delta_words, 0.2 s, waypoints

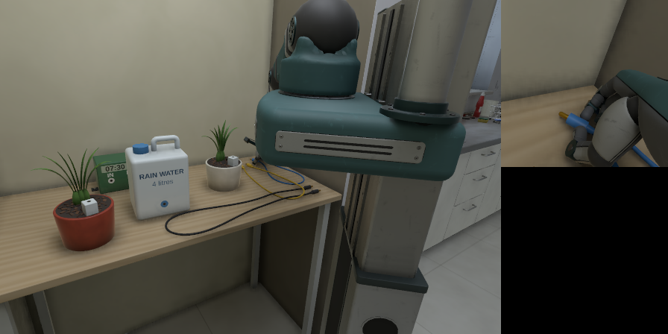R 46 464 1310, -35 88 33, 38 -19 90, 5, tips 18 29 106, 19 55 108, 6 44 70. Base. Camera 466, 1 35 94, 100 -4 0

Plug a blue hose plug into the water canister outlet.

R left 5 down 1 near 4 tipaway 0 close 2t500500499i500498499m500500498 B500500500
